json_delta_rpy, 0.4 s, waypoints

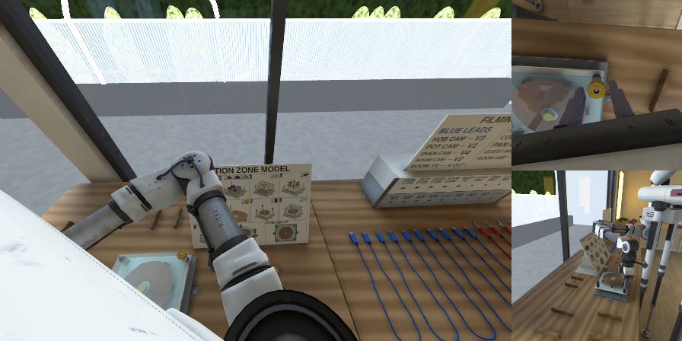R 108 416 104, 1 -1 -100, -71 71 -1, 37. Base. Camera 245 36 632, 66 32 -68, 44 -90 0

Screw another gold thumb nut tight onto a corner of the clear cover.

{"arm": {"position": {"x": -0.2, "y": 0.0, "z": -0.3}, "rotation": {"roll": -0.1, "pitch": 0.4, "yaw": 54.5}}, "base": {"forward": 0.0, "left": -0.1, "turn_left": 0.0}}
